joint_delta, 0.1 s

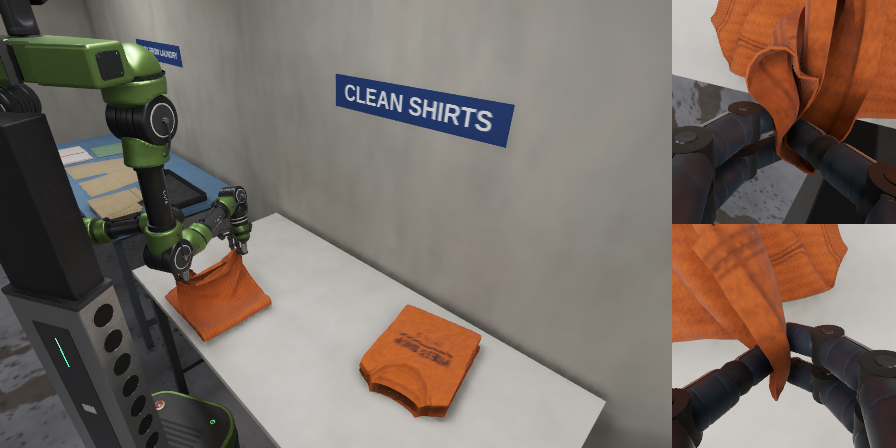R joints 1 -10 110 -15 -107 -65, 411 -208 174, 20 35 -91, 46 79 40, 0, tips 0 -12 144, 12 6 146, -12 5 147. L joints -73 -3 103 12 -89 133, 204 -105 174, 21 35 -91, -46 -79 -41, 0, tips 0 8 145, 12 -3 146, -12 -4 146. Torso joints 820. Base. Camera -701 -950 1017, 83 26 -50, 29 -96 -1

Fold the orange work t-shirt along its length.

R497500497501502504499t500524487i500480489m500478488 L501499497500503498500t500474484i500519489m500520489 B500500500
